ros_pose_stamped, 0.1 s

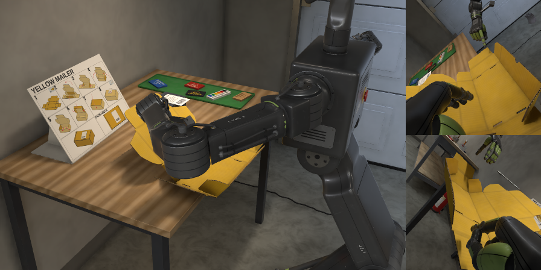R 277 -289 832, 26 30 -92, 41 83 38, 0, tips 33 78 95, 29 106 124, 6 40 64, -10 38 59, -22 38 54. L 393 178 981, 0 -8 -100, -1 100 -8, 96, tips 15 12 123, 21 -105 125, 4 -107 125, -13 -107 122, -27 -101 104. Base. Camera -176 1158 1655, 39 -78 -48, -89 -45 1
right_pose: {position: {x: 0.2771, y: -0.2885, z: 0.8318}, orientation: {x: 0.231, y: 0.952, z: 0.180, w: 0.092}}
right_gripper: {position: 0.0000}
right_thumb: {thumb_x: 0.0328, thumb_y: 0.0781, thumb_z: 0.0946}
right_index: {index_x: 0.0285, index_y: 0.1060, index_z: 0.1241}
right_middle: {middle_x: 0.0057, middle_y: 0.0398, middle_z: 0.0638}
right_ring: {ring_x: -0.0099, ring_y: 0.0379, ring_z: 0.0585}
right_little: {little_x: -0.0221, little_y: 0.0375, little_z: 0.0544}
left_pose: {position: {x: 0.3925, y: 0.1784, z: 0.9807}, orientation: {x: -0.006, y: 0.999, z: -0.040, w: 0.001}}
left_gripper: {position: 0.0960}
left_thumb: {thumb_x: 0.0148, thumb_y: 0.0119, thumb_z: 0.1230}
left_index: {index_x: 0.0214, index_y: -0.1045, index_z: 0.1247}
left_middle: {middle_x: 0.0042, middle_y: -0.1065, middle_z: 0.1255}
left_ring: {ring_x: -0.0126, ring_y: -0.1065, ring_z: 0.1216}
left_little: {little_x: -0.0273, little_y: -0.1014, little_z: 0.1038}
base: {forward: 0.0000, left: 0.0000, turn_left: 0.000}

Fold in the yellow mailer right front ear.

right_pose: {position: {x: 0.2586, y: -0.2841, z: 0.8242}, orientation: {x: 0.251, y: 0.942, z: 0.188, w: 0.118}}
right_thumb: {thumb_x: 0.0328, thumb_y: 0.0780, thumb_z: 0.0946}
right_index: {index_x: 0.0288, index_y: 0.1095, index_z: 0.1218}
right_middle: {middle_x: 0.0055, middle_y: 0.0397, middle_z: 0.0645}
right_ring: {ring_x: -0.0098, ring_y: 0.0373, ring_z: 0.0590}
right_little: {little_x: -0.0218, little_y: 0.0376, little_z: 0.0549}
left_pose: {position: {x: 0.3857, y: 0.1353, z: 0.9759}, orientation: {x: -0.006, y: 0.999, z: -0.035, w: -0.001}}
left_thumb: {thumb_x: 0.0149, thumb_y: 0.0119, thumb_z: 0.1232}
left_index: {index_x: 0.0214, index_y: -0.1055, index_z: 0.1241}
left_middle: {middle_x: 0.0042, middle_y: -0.1067, middle_z: 0.1255}
left_ring: {ring_x: -0.0127, ring_y: -0.1067, ring_z: 0.1218}
left_little: {little_x: -0.0277, little_y: -0.1037, little_z: 0.1024}
base: {forward: 0.0000, left: -0.0002, turn_left: 0.000}
